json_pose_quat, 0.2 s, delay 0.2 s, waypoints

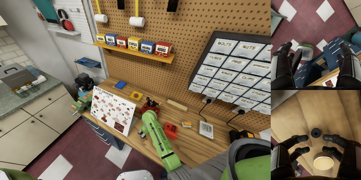R 391 -122 27, 0 0 -100, 48 -88 0, 34, tips 18 -25 131, 18 25 130, -18 25 130, -18 -25 131. L 180 668 257, 0 0 -100, 99 15 0, 126, tips 18 74 147, 18 -74 147, -18 -74 147, -18 74 147. Base. Head -6 44. Camera 113 -6 801, 71 -7 -70, -10 -99 0
{"right": {"position": [0.391, -0.122, 0.027], "rotation": [0.000, -0.969, -0.245, 0.001], "gripper": 0.034, "thumb": [0.018, -0.025, 0.131], "index": [0.018, 0.025, 0.130], "middle": [-0.018, 0.025, 0.130], "ring": [-0.018, -0.025, 0.131]}, "left": {"position": [0.180, 0.668, 0.257], "rotation": [0.000, 0.650, 0.760, 0.000], "gripper": 0.126, "thumb": [0.018, 0.074, 0.147], "index": [0.018, -0.074, 0.147], "middle": [-0.018, -0.074, 0.147], "ring": [-0.018, 0.074, 0.147]}, "base": [0.000, 0.000, 0.000], "head": [-0.100, 0.776]}

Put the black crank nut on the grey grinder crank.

{"right": {"position": [0.392, -0.122, 0.008], "rotation": [0.001, -0.968, -0.251, -0.002], "thumb": [0.018, -0.026, 0.131], "index": [0.018, 0.025, 0.131], "ring": [-0.018, -0.027, 0.130]}, "base": [0.000, 0.000, 0.001]}
